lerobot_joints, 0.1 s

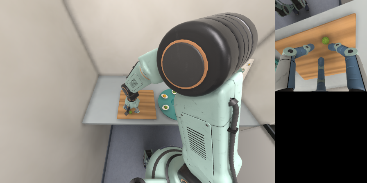R joints -36 25 121 -7 30 0, 332 245 24, 1 0 -100, 75 66 1, 42, tips 0 -29 146, 25 14 146, -25 15 146. Torso joints 310. Base. Head 0 54. Camera 42 210 642, 58 0 -81, 0 -100 0
{"j1.pos": -35.8, "j2.pos": 25.0, "j3.pos": 120.9, "j4.pos": -6.6, "j5.pos": 29.6, "j6.pos": 0.0, "grip.pos": 29, "thumb_x.pos": 0.0, "thumb_y.pos": -28.7, "thumb_z.pos": 146.4, "index_x.pos": 25.0, "index_y.pos": 14.4, "index_z.pos": 146.4, "middle_x.pos": -25.0, "middle_y.pos": 14.6, "middle_z.pos": 146.4, "t1.pos": 309.5, "forward.pos": 0.0, "left.pos": 0.0, "turn_left.pos": 0.0, "pan.pos": 0.0, "tilt.pos": 54.4}

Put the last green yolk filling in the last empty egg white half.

{"j1.pos": -38.7, "j2.pos": 25.5, "j3.pos": 120.5, "j4.pos": -6.4, "j5.pos": 29.4, "j6.pos": 0.9, "grip.pos": 29, "thumb_x.pos": 0.0, "thumb_y.pos": -28.8, "thumb_z.pos": 146.4, "index_x.pos": 25.1, "index_y.pos": 14.3, "index_z.pos": 146.3, "middle_x.pos": -25.2, "middle_y.pos": 14.6, "middle_z.pos": 146.4, "t1.pos": 309.6, "forward.pos": 0.1, "left.pos": 0.0, "turn_left.pos": 0.0, "pan.pos": -0.1, "tilt.pos": 54.4}
